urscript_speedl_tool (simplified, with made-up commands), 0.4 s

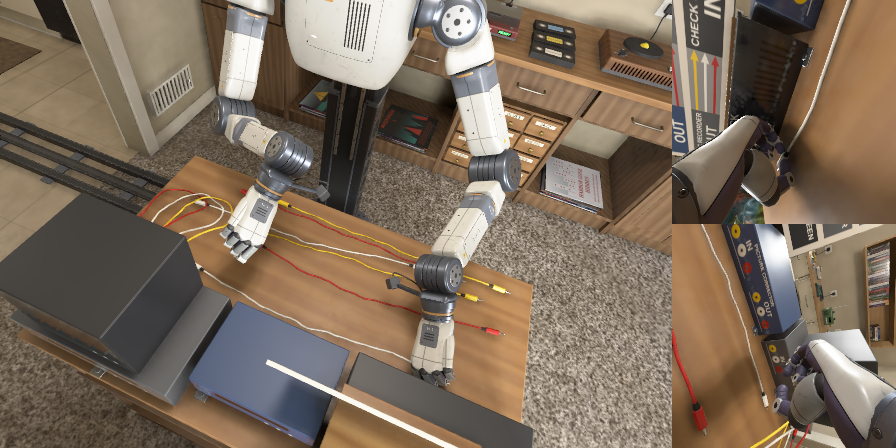R -135 671 443, -53 85 3, -7 0 -100, 5, tips 17 32 107, 18 61 108, 6 44 74, -10 40 66, -21 39 59. L 284 772 218, 46 83 -33, 53 5 85, 1, tips 18 -34 106, 19 -57 107, 6 -43 68, -9 -40 61, -20 -40 54. Camera 1572, 8 79 61, 99 -10 0

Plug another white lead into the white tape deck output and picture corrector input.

right: speedl(in_tool([0.003, 0.003, 0.010, 0.00, 0.00, 0.00]), a=5)
right: rq_move(230)
right: set_thumb([0.000, -0.007, 0.000])
right: set_index([-0.002, 0.007, 0.001])
right: set_middle([0.000, 0.000, 0.000])
right: set_ring([0.000, 0.000, 0.000])
right: set_little([0.000, 0.000, 0.000])
left: speedl(in_tool([-0.007, 0.002, -0.061, 0.00, 0.00, 0.00]), a=5)
left: rq_move(255)
left: set_thumb([0.000, -0.007, -0.003])
left: set_index([0.001, 0.007, -0.003])
left: set_middle([0.000, 0.000, -0.007])
left: set_ring([0.000, -0.002, -0.006])
left: set_little([-0.002, 0.001, -0.003])
